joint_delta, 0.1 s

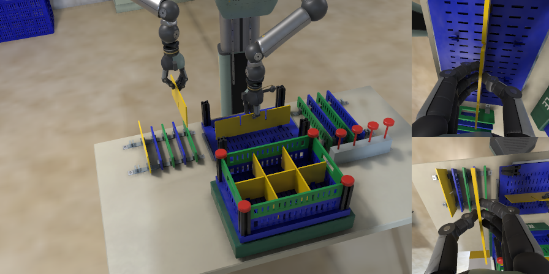R joints 123 62 -124 114 -79 11 40, 467 -360 315, 1 1 -100, -15 99 1, 0, tips 0 -10 144, 23 5 146, 0 6 146, -23 7 146. L joints 89 -1 -116 78 -65 10 0, 485 -44 134, -10 -1 -100, 98 15 -10, 0, tips 0 9 144, 23 -7 146, 0 -7 146, -23 -7 146. Torso joints 869. Base. Camera 1978 -348 1314, -76 5 -65, 11 99 -6

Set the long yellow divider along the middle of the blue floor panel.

R501501500501500499500500t500525486i500482490m500483491r500484492 L497499498498502498499501t500474484i500516492m500516492r500516492 B500500500
